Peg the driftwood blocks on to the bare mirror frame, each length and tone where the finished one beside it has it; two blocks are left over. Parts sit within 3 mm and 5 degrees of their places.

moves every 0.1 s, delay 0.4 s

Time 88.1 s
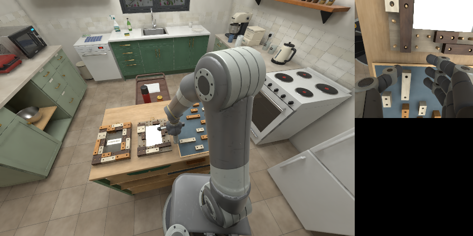C551 R498683358499600505480495598050t500462676i530535678m500536678r470535678e524534302

R543501520502501500500
R542501519
R542502519501501500500
R540504518502501500500
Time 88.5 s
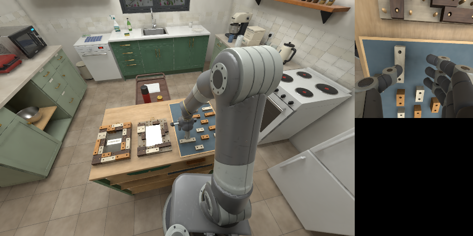C551 R517683367498600507481493598050t500462676i530535678m500536678r470535678e533534305

R536506517502501500500
R527509512502501500500
R517511508
R507507503
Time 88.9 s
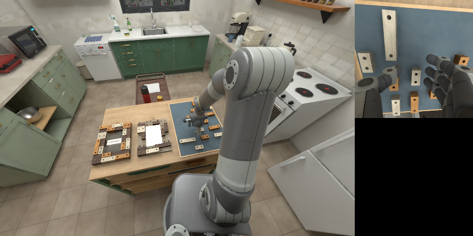C551 R536684375498600509482491598050t500462676i530535678m500536678r470535678e541536309

hold
hold
R500500499
R500502500t500505500i500495500m500495500r500495500
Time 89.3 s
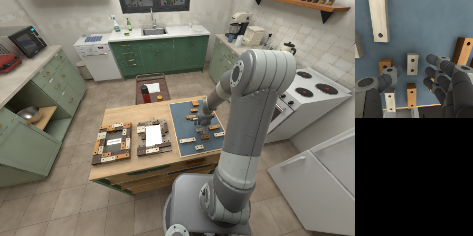C551 R544688379498599511483489598050t500462676i530535678m500536678r470535678e545539313

R500510500501500500500t500506500m500494500r500494500
R499518500501499500500i500495500
R499519500t500506500i500495500m500494500r500494500
R500514500t500506500i500495500m500494500r500494500
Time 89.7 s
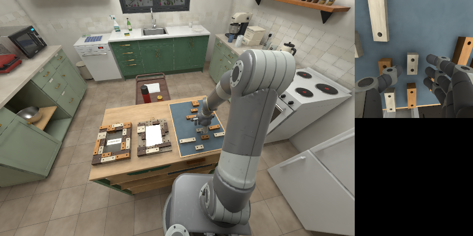C551 R544688379498599511483489598049t500463676i530535678m500535678r470535678e545539313

R500507500t500506500i500495500m500494500r500494500
Rt500506500i500495500m500494500r500494500
Rt500506500i500495500m500494500r500494500
Rt500506500i500495500m500494500r500494500
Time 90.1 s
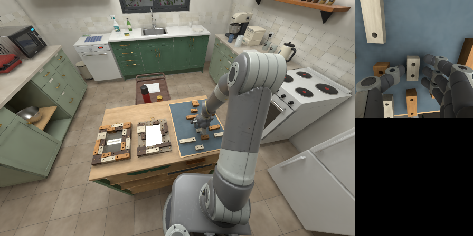C551 R544695379498599512482488598034t500470676i530528678m500528678r470527678e546543318

Rt500501500i500499500m500499500r500499500
Rt500504498i500499499m500498499r500498499
Rt500507497i500497498m500497498r500497498
Rt500510496i500496498m500495498r500495498
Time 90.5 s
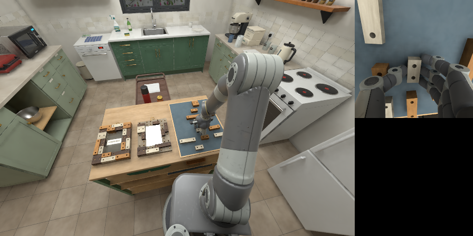C551 R544696379498599512482488598025t500474677i530523679m500522679r470522679e546543319

Rt500509497i500496499
R500494500
R500486500500501500500
R498478500500506500500
R493473500500512500500
R482478501500516500500
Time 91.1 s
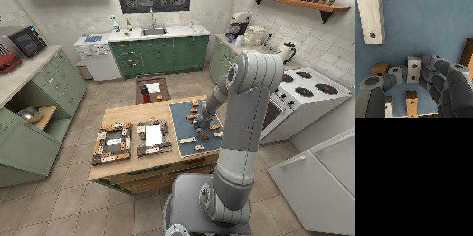C551 R544696379498599512482488598024t500475676i530523678m500522678r470521678e546543318

R473487503500517500500
R469494504500517500500
R468497504500517500500
R467498504500517500500
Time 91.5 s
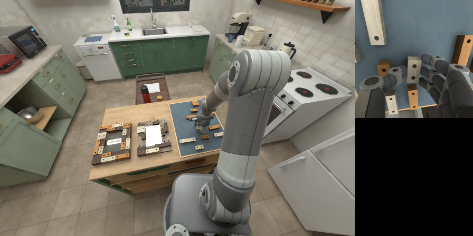C551 R541686379499599512494488599024t500475676i530523678m500522678r470521678e540538311

R467498504500517500500
R468499504500517500500
R468499504500518500500
R467500504500517500500
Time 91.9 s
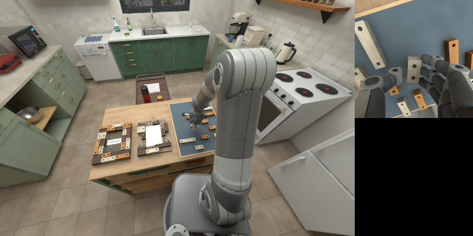C551 R528683381502599512521488597024t500475676i530523678m500522678r470521678e529538310

R467500504500517500500
R468500504500517500500
R468500504500517500500
R467500503500517501500
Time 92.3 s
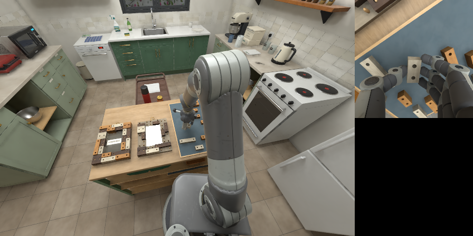C551 R514683383505599511546488588024t500475676i530523678m500522678r470521678e518540311

R467500504500517501500e481509501
R468500504500517500500e480510502
R469501504500517500500
R468501504501517500500
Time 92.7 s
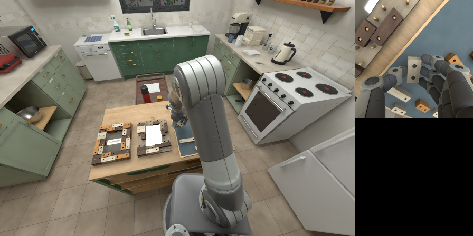C551 R499683384508599509567488573024t500475676i530523678m500522678r470521678e507544311

R468502504501517500500
R468503504500517500500
R469505504500517501500
R475508503500516501500
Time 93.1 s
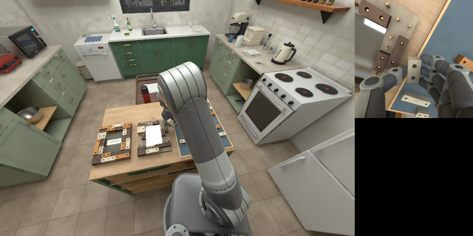C551 R485683386510599506584488553024t500475676i530523678m500522678r470521678e498549311

R483510502500513500500
R492507501500507500500
hold
R501499500501500501500
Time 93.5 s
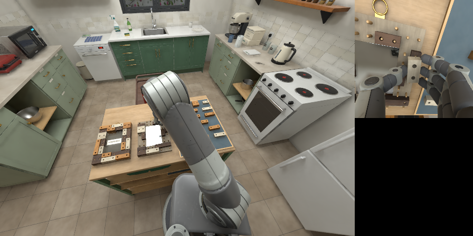C551 R471685388511599504595488529024t500475676i530523678m500522678r470521678e489556312

hold
R500500500500500500500
hold
hold
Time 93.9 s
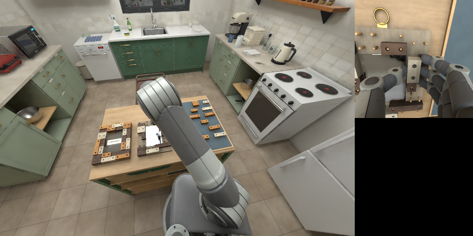C551 R468687388511599503597488520024t500475676i530523678m500522678r470521678e486558313

R500501500500498500500
R500503500499496501500
R500506500
R501507500
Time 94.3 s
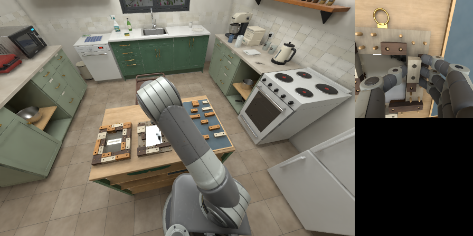C551 R468687388511599503597489520024t500475676i530523678m500522678r470521678e486558313

R501507499
R500506499
hold
R501501500
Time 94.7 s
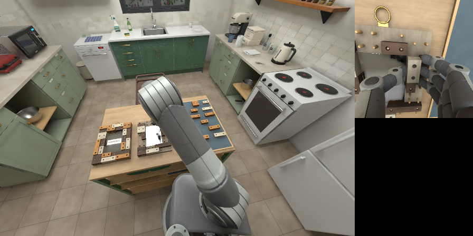C551 R468689388510599502597489523024t500475676i530523678m500522678r470521678e487559314

hold
hold
R500500500t500506498i500497499m500497499r500497499
Rt500502500i500499500m500499500r500499500
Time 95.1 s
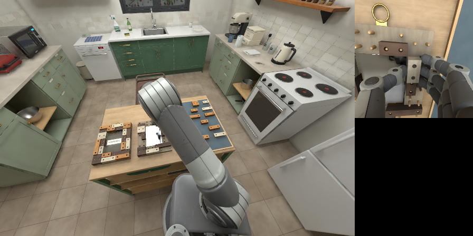C551 R468691388510599502597489523024t500475676i530523678m500522678r470521678e486559314

R500499500t500499500i500501500m500501500r500501500
R500497500t500498500i500502500m500502500r500502500
R501493500t500497500i500504500m500504500r500504500
R502488499500499500500t500496500i500505500m500505500r500505500
R508483494500494500500t500489500i500511500m500511500r500512500
R516481489500488500500t500491500i500509500
R524486484500484501500
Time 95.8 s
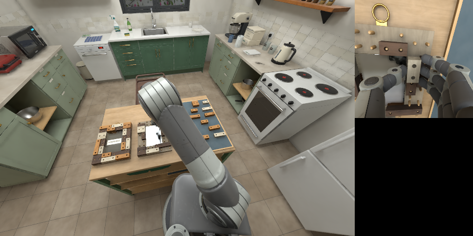C551 R468690388510599502597489523027t500473676i530525678m500524678r470523678e487559314

R529493481499482501500
R532497480499481500500
R532498480499481500500
R532499479499481501500
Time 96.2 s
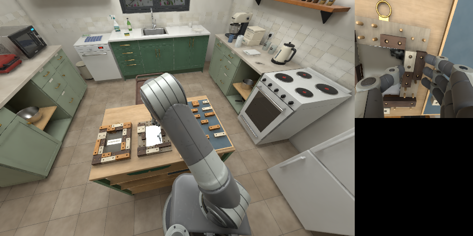C551 R473683385509599504593490535046t500464676i530534678m500534678r470533678e493550309

R532500479499481501500
R532500480499481500500
R532500480499481500500
R532500479499481500500
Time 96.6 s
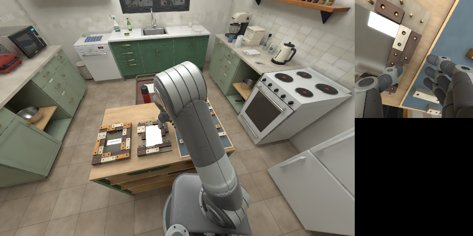C551 R487682376507600506579491561049t500463676i530536678m500535678r470535678e505542305

R532501479499482500500
R532501480499482500500
R532501480499481500500
R532501480498481500500
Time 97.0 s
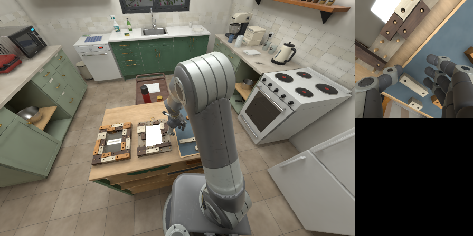C551 R501682367504600506558492581049t500463676i530536678m500535678r470535678e516536302

R532501479498481500500
R532502480499481500500
R532502480499482500500
R531503480499482500500
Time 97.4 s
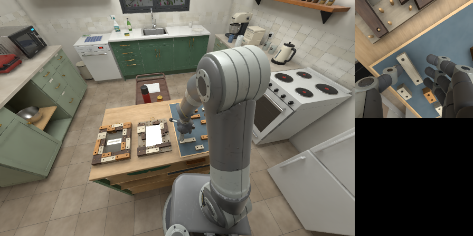C551 R515683357502600506532493594049t500463676i530536678m500535678r470535678e526532298

R530505481499481500500
R523509485499483500500
R515511490499487499500
R507508495499493499500
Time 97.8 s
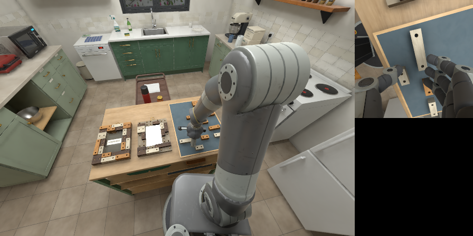C551 R529683349500600505504495600049t500463676i530536678m500535678r470535678e535529294

R502502499
hold
R500500500500500500500
hold
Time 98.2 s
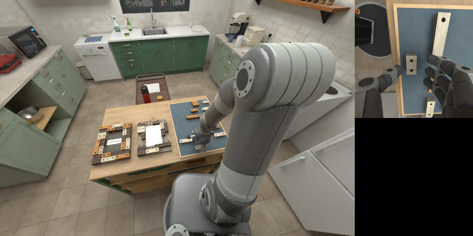C551 R537687342499600504481496598049t500463676i530536678m500535678r470535678e539530295

R500502500t500505500i500496500m500495500r500496500
R500510500t500506500i500495500r500495500
R500519500i500495500m500495500r500495500
R500520501t500506500i500495500m500495500r500495500
